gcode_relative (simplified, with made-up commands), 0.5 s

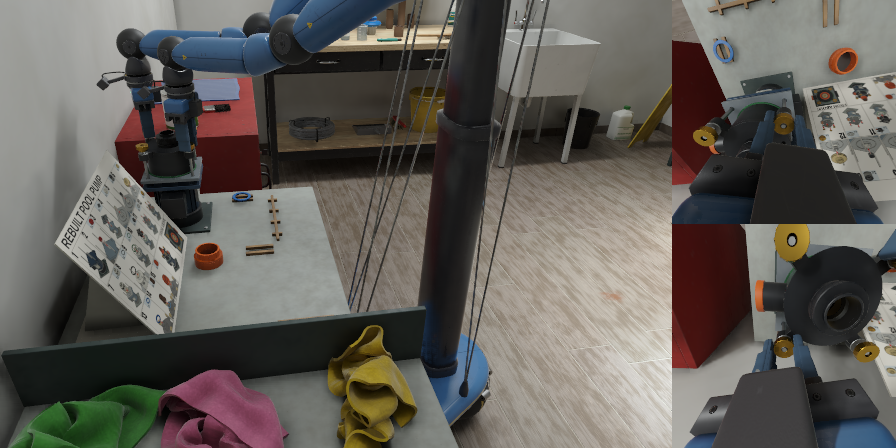R 671 -277 250, 0 0 -100, -18 98 0, 27. L 565 -159 249, -1 0 -100, 41 91 0, 28. Base. Camera 483 1106 724, -20 -84 -50, -97 23 1

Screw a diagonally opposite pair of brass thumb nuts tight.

T1 G91 G1 X0.0 Y0.0 Z0.0 A0.0 B0.0 C0.2 S42.3
T2 G91 G1 X-0.2 Y0.3 Z-0.3 A0.0 B0.0 C0.2 S42.8
